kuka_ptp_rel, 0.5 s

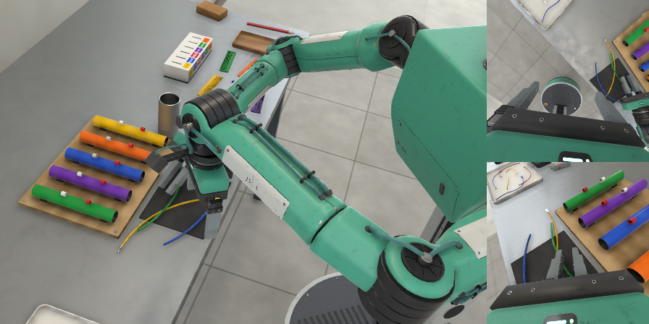R joints 30 52 -45 112 39 -48 -155, 629 -234 43, 68 35 -64, 45 -89 -1, 18. L joints 95 17 -85 81 94 -97 65, 633 23 250, 0 0 -100, 0 -100 0, 110. Torso joints 662. Camera 866 660 994, -31 -67 -68, -94 32 12

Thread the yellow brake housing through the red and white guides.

R: PTP_REL {A1 0.26, A2 0.18, A3 -0.33, A4 -1.72, A5 1.07, A6 1.46, A7 -1.30}
